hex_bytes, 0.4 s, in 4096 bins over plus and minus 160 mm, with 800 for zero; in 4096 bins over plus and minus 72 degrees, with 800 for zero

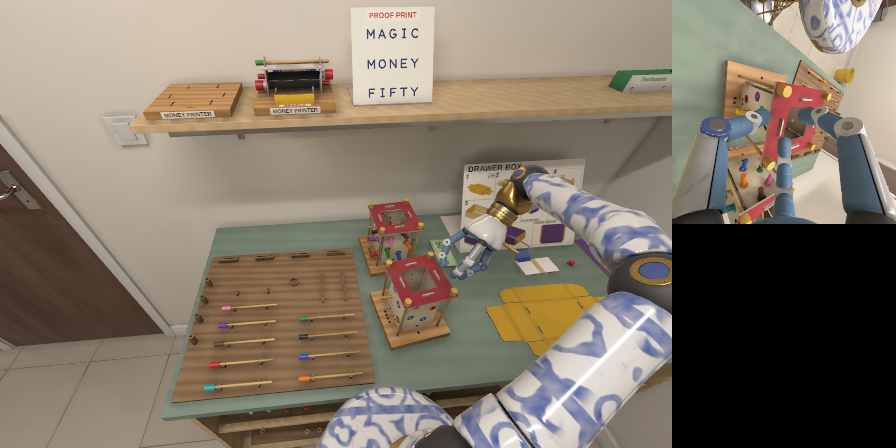R 283 552 428, -54 76 -36, -83 -55 10, 37, tips 0 -26 146, 23 13 147, -23 14 147. Base. Head -2 43. Camera 1564, 0 68 73, 100 0 0

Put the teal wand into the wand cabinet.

925BA4A2391D8C6ACCBD0800800800800800800800800800800800800800800
